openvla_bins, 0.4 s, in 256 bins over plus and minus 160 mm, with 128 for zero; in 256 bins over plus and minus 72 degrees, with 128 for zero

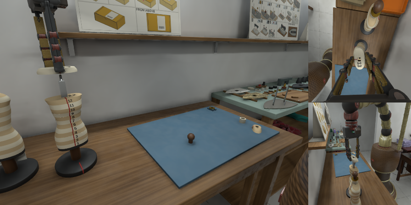R -245 -100 397, 2 95 31, -63 -23 74, 40. Camera 355, 1 -94 -34

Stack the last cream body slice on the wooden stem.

130 140 133 128 128 128 75
